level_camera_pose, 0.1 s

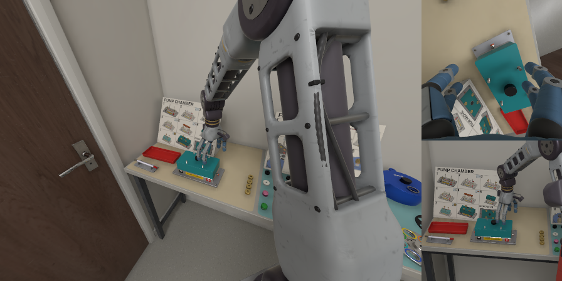R 7 410 526, 0 100 0, -71 1 -70, 111, tips 18 -64 147, 18 63 147, -18 64 147, -18 -63 147. Base. Head -18 33. Camera 541, 0 54 84, 100 0 0
R502603381500600500429501430111t500500500i500500500m500500500r500500500 B500500500 E500500

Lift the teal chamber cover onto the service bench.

R491603383500600501450501413112i500501500m500501500r500499500 E501500
